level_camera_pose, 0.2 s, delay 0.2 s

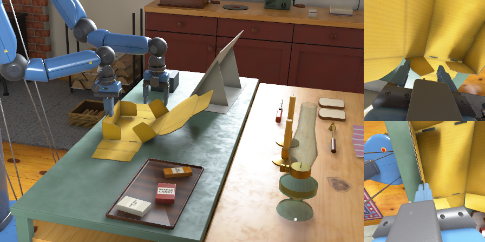R -256 749 1784, 5 100 -1, 98 -5 -17, 2. L -85 738 1890, -2 100 1, -99 -3 17, 71. Base. Camera 819, 1 40 92, 100 -3 0
R436687696505600499598495483002 L479685723498600501401497517071 B500500500

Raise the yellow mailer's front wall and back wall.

R436689696505600499598495483000 L466684725497600501402497517071
